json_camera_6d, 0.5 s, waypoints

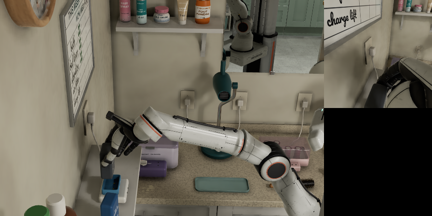R -180 153 1641, -55 72 43, 4 -50 87, 64, tips 21 25 176, 29 110 178, 5 111 178, -17 104 173, -39 107 155. Camera 1099, 1 -87 -49
{"arm": {"position": [-0.180, 0.153, 1.641], "rotation": [-0.836, -0.491, -0.244, 0.038, -0.496, 0.867], "gripper": 0.064, "thumb": [0.021, 0.025, 0.176], "index": [0.029, 0.110, 0.178], "middle": [0.005, 0.111, 0.178], "ring": [-0.017, 0.104, 0.173], "little": [-0.039, 0.107, 0.155]}}

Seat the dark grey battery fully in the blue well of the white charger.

{"arm": {"position": [-0.169, 0.169, 1.633], "rotation": [-0.841, -0.486, -0.238, 0.039, -0.494, 0.869], "gripper": 0.050, "thumb": [0.024, 0.049, 0.172], "index": [0.030, 0.095, 0.176], "middle": [0.006, 0.102, 0.176], "ring": [-0.017, 0.104, 0.173], "little": [-0.039, 0.107, 0.155]}}
